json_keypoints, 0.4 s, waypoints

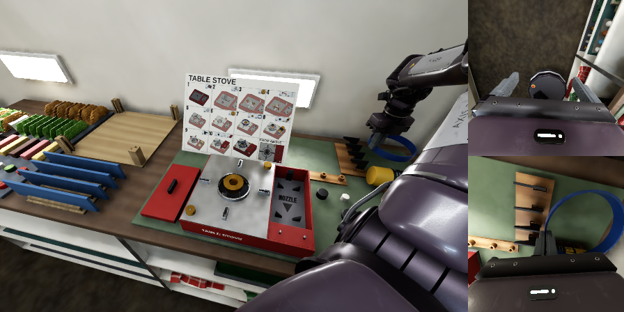R 247 -756 105, 0 0 -100, -55 -83 0, 1. L 354 447 163, 0 0 -100, 71 -71 0, 110. Base. Head -36 43. Camera 120 -50 538, 59 -43 -68, -59 -81 0
{"right": {"points": [246.7, -756.4, 225.3, 253.1, -747.4, 105.3, 241.4, -765.1, 105.3]}, "left": {"points": [354.5, 446.6, 283.1, 400.0, 401.0, 162.8, 307.9, 492.8, 163.4]}, "base": [0.0, 0.0, 0.000], "head": [-0.627, 0.751]}

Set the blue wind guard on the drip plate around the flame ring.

{"right": {"points": [297.3, -611.5, 241.8, 303.0, -603.2, 121.8, 291.8, -619.8, 121.8]}, "left": {"points": [354.5, 446.7, 283.1, 400.0, 401.1, 162.7, 307.9, 492.9, 163.4]}, "base": [0.0, 0.3, 0.000]}
